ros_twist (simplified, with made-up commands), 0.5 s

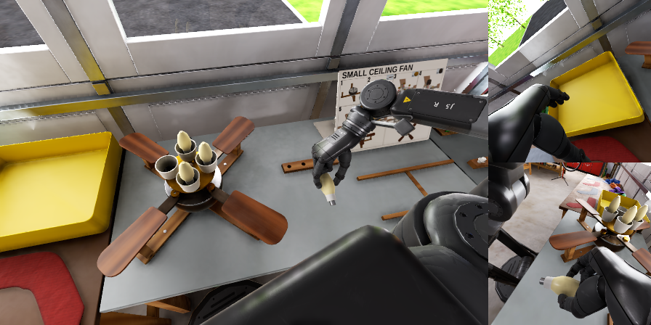R 218 -363 176, -37 11 -92, 31 95 -1, 16, tips 15 26 124, 15 69 125, 6 44 64, -10 41 57, -22 41 52. L 445 350 326, 0 0 -100, -100 0 0, 96, tips 15 12 123, 21 -106 124, 4 -106 125, -13 -107 122, -28 -104 102. Base. Head -28 52. Camera 59 -36 641, 54 -29 -79, -47 -88 0

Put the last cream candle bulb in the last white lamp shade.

right_twist: {linear: {x: 0.136, y: 0.201, z: 0.093}, angular: {x: -0.15, y: -0.76, z: 0.40}}
right_gripper: {position: 0.001}
right_thumb: {thumb_x: 0.001, thumb_y: 0.002, thumb_z: -0.002}
right_index: {index_x: 0.000, index_y: 0.000, index_z: 0.000}
right_middle: {middle_x: 0.000, middle_y: 0.000, middle_z: 0.000}
right_ring: {ring_x: -0.001, ring_y: 0.001, ring_z: -0.002}
right_little: {little_x: 0.000, little_y: 0.000, little_z: 0.000}
left_twist: {linear: {x: 0.001, y: 0.001, z: 0.000}, angular: {x: 0.00, y: 0.00, z: 0.00}}
left_gripper: {position: 0.096}
left_thumb: {thumb_x: 0.000, thumb_y: 0.000, thumb_z: 0.000}
left_index: {index_x: 0.000, index_y: 0.000, index_z: 0.000}
left_middle: {middle_x: 0.000, middle_y: 0.000, middle_z: 0.000}
left_ring: {ring_x: 0.000, ring_y: 0.000, ring_z: 0.000}
left_little: {little_x: 0.000, little_y: 0.000, little_z: 0.000}
cmd_vel: {linear: {x: 0.000, y: 0.000}, angular: {z: 0.000}}
head: {pan: 0.00, tilt: 0.00}
